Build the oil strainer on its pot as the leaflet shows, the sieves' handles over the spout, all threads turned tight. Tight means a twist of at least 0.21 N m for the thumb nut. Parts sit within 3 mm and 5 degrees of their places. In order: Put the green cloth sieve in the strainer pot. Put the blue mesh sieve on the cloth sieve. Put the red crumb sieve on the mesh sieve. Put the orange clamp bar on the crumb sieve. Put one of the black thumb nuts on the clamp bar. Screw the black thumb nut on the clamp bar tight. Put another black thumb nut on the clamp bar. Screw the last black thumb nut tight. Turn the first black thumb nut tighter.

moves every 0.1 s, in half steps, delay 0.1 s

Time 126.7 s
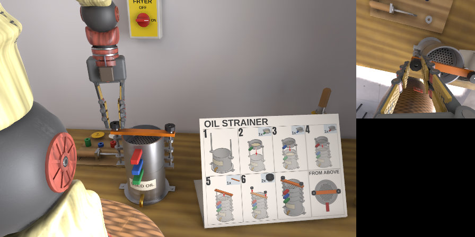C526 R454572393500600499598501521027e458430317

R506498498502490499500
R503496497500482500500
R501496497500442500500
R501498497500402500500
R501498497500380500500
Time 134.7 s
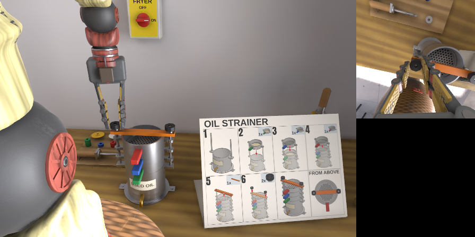C526 R454572393500600500598500522029e458430317

R504496498500482500500
R501498497500444500500
R501498497500402500500
R501498497500380500500
R501496497500376500500
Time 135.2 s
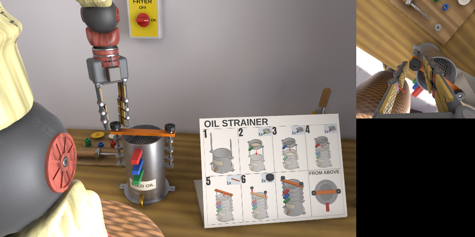C526 R455572393500600500575500567037e458430318

R501496497500374500500
R501496497500374500500
R501496497500374500500
R501498497500376500500
R503498497500376500500
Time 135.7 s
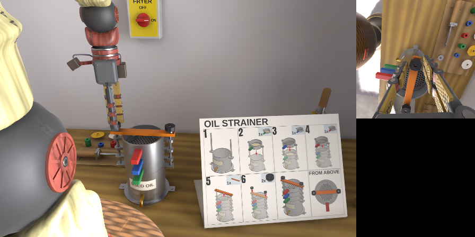C526 R455572393500600500472500596037e457430317

R503498497498376501500
R501496497498376501500
R502496499500374500500
R501496497500374500500
R503498497500376500500
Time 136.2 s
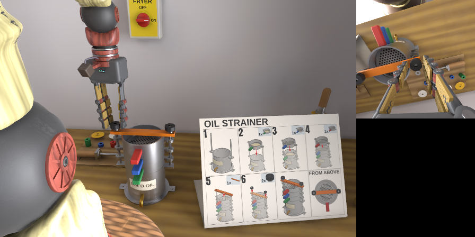C526 R455572394500600500402500517037e457430317

R501498497500376500500
R501498497500376500500
R501496497500374500500
R501496497498374501500
R501496497498376501500
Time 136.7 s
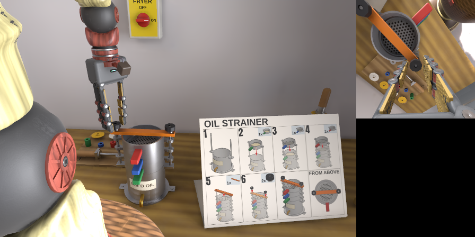C526 R455572393500600500441500419037e458430317

R502498499500376500500
R501498497500376500500
R503498497500374500500
R501496497500374500500
R501496497501376502500
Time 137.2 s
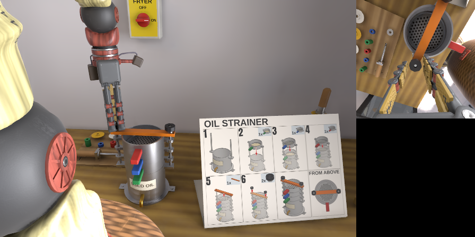C526 R455572393500600500547500412037e457430318

R501496497500376500500
R503498497500384500500
R501498497500424500500
hold
R501496497
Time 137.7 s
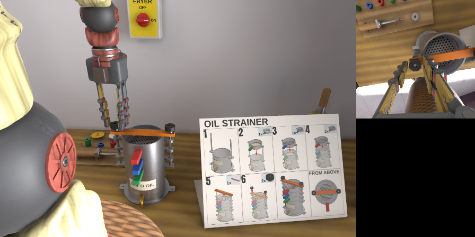C526 R455572393500600500598500481037e457430318

R501496497500500500500
hold
R501498497500500500484
R503498497500502500500
R503496497500504500500
R501496497500508500500
R501496497501518502500
